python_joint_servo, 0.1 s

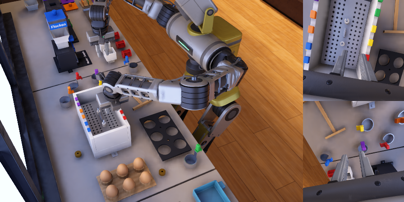R joints 121 61 -107 118 -74 95 -30, 369 -260 222, -1 -6 -100, 100 -9 0, 26. L joints 113 25 -115 92 -57 61 -41, 463 34 174, -2 -32 -95, -100 9 -1, 29. Torso joints 362. Base. Camera 736 839 1070, -34 -61 -71, -87 49 0
right.servo_j([2.107, 1.066, -1.866, 2.063, -1.294, 1.663, -0.517])
right.gripper.move(0.026)
left.servo_j([1.976, 0.438, -2.011, 1.601, -0.987, 1.056, -0.713])
left.gripper.move(0.029)
torso.move(0.362)
base.move(0.000, 0.000, 0.000)

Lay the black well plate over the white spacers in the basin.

left.servo_j([2.074, 0.515, -2.059, 1.825, -1.050, 1.061, -0.578])
